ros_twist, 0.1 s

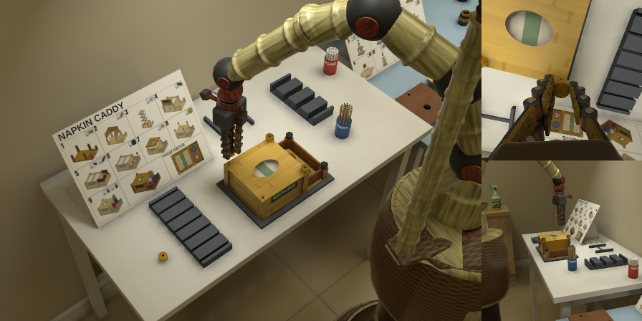R 468 441 169, 0 0 -100, -55 84 0, 23. Base. Camera -621 863 1447, 61 -25 -75, -38 -92 0

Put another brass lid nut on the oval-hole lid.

twist: {linear: {x: 0.025, y: 0.020, z: -0.068}, angular: {x: 0.00, y: 0.00, z: 0.00}}
gripper: {position: 0.013}
cmd_vel: {linear: {x: 0.000, y: 0.000}, angular: {z: 0.00}}
